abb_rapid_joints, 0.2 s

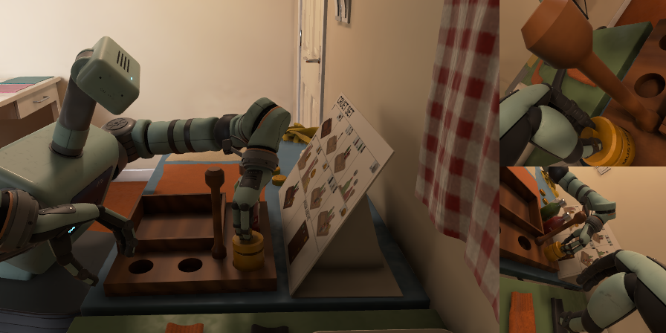R joints 137 142 -80 126 159 -75 -21, 417 -356 172, 38 14 -91, 52 79 34, 40, tips 13 13 104, 18 66 105, 4 65 105. L joints 119 27 -55 71 133 -92 2, 555 -132 93, -1 0 -100, 14 99 0, 10, tips 12 -22 104, 17 -45 105, 3 -45 104. Torso joints 45. Base. Camera 671 -783 482, -15 92 -37, 99 15 -2
T_ROB_R: MoveAbsJ [136.9,142.3,-80.0,126.3,159.5,-74.8,-20.9], vmax, fine, tool0;
T_ROB_R: g_MoveTo 40.0;
T_ROB_R: Set_thumb [12.7,13.1,104.3];
T_ROB_R: Set_index [17.6,65.8,105.1];
T_ROB_R: Set_middle [3.6,65.4,105.3];
T_ROB_L: MoveAbsJ [119.5,26.8,-55.5,71.4,132.6,-91.8,1.7], vmax, fine, tool0;
T_ROB_L: g_MoveTo 9.8;
T_ROB_L: Set_thumb [12.4,-22.2,104.1];
T_ROB_L: Set_index [17.0,-44.5,105.0];
T_ROB_L: Set_middle [3.5,-44.7,104.2];
Set_torso [45.1];
Set_base [0.0,0.0,0.0];

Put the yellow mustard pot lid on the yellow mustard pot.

T_ROB_R: g_MoveTo 39.8;
T_ROB_R: Set_thumb [12.9,13.3,104.1];
T_ROB_R: Set_index [17.5,65.9,105.1];
T_ROB_R: Set_middle [3.6,65.5,105.2];
T_ROB_L: MoveAbsJ [119.4,26.6,-55.5,71.2,132.5,-91.7,1.6], vmax, fine, tool0;
T_ROB_L: g_MoveTo 0.0;
T_ROB_L: Set_thumb [10.6,-35.2,100.1];
T_ROB_L: Set_index [16.9,-37.6,102.1];
T_ROB_L: Set_middle [4.3,-38.7,101.2];
